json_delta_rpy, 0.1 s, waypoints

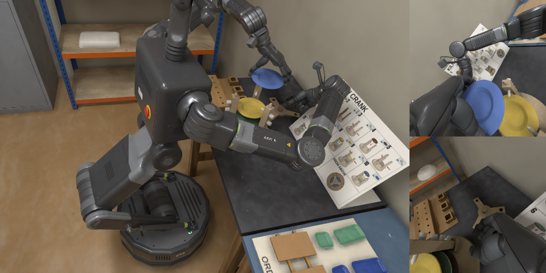R 496 -88 951, -67 33 -66, 71 53 -46, 21, tips 15 29 124, 24 65 125, 6 65 125, -10 40 66, -21 39 59. L 382 -56 1076, 0 1 -100, -76 65 0, 96, tips 14 19 119, 21 -116 118, 5 -115 120, -12 -110 120, -28 -108 99. Base. Camera -249 -736 1669, 35 59 -73, 91 -40 11

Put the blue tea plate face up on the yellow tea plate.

{"right": {"position": {"x": 33.4, "y": 40.9, "z": -21.8}, "rotation": {"roll": -2.6, "pitch": -18.5, "yaw": 18.6}, "grip": 0.23, "thumb": {"thumb_x": -0.8, "thumb_y": -0.2, "thumb_z": 0.0}, "middle": {"middle_x": 0.0, "middle_y": -0.9, "middle_z": 0.0}, "ring": {"ring_x": 0.0, "ring_y": 0.1, "ring_z": 0.1}, "little": {"little_x": 0.2, "little_y": 0.0, "little_z": 0.0}}, "left": {"position": {"x": -35.0, "y": -7.8, "z": -13.7}, "rotation": {"roll": -0.4, "pitch": 0.2, "yaw": -1.5}, "thumb": {"thumb_x": 0.0, "thumb_y": -8.0, "thumb_z": 3.0}, "index": {"index_x": -1.2, "index_y": 10.5, "index_z": 3.9}, "middle": {"middle_x": -0.4, "middle_y": 1.6, "middle_z": -0.1}, "ring": {"ring_x": 0.2, "ring_y": 1.6, "ring_z": 0.2}}, "base": {"forward": 0.6, "left": -0.4, "turn_left": 0.0}}
